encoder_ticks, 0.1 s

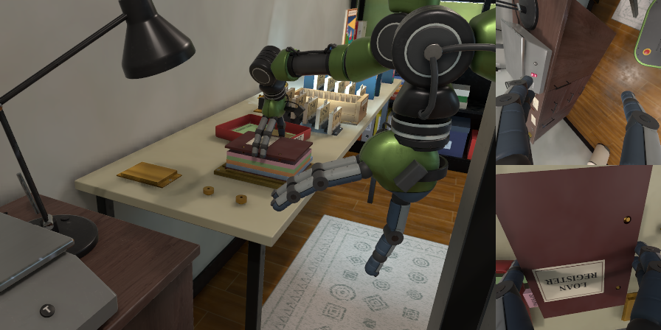R joints 37 -8 87 -34 -73 -98, 315 -440 872, 3 9 -100, 36 93 10, 126, tips 0 -85 139, 12 83 141, -12 83 140. L joints -14 -49 136 1 -91 14, 233 219 1014, 59 -1 -81, -81 0 -59, 126, tips 0 75 145, 12 -74 147, -12 -74 147. Torso joints 826. Base. Camera 306 674 1286, 6 -92 -39, -100 -8 3
2472,1961,3041,1664,1218,933,126,0,-85,139,12,83,141,-12,83,140,1887,1488,3595,2054,1018,2205,126,0,75,145,12,-74,147,-12,-74,147,826,0,0,2048

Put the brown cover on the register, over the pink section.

2473,1964,3029,1662,1227,938,126,0,-74,144,12,72,145,-12,72,145,1887,1488,3595,2054,1018,2205,126,0,75,145,12,-74,147,-12,-74,147,826,0,0,2048
